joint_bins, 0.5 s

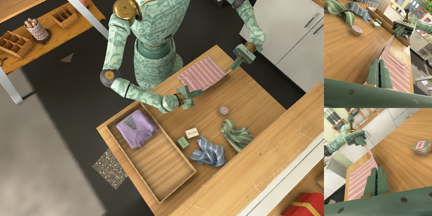R joints 84 52 -86 87 -35 49 -84, 597 -132 98, 17 94 -29, 90 -27 -36, 2. L joints 59 43 -47 88 -76 61 -64, 598 113 93, 18 -94 -30, -89 -28 35, 2. Torso joints 178. Base. Camera 815 -543 1011, -28 20 -94, 61 79 -1

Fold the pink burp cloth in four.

114 128 145 123 126 160 60 1 120 126 137 125 141 152 56 4 128 128 128 128
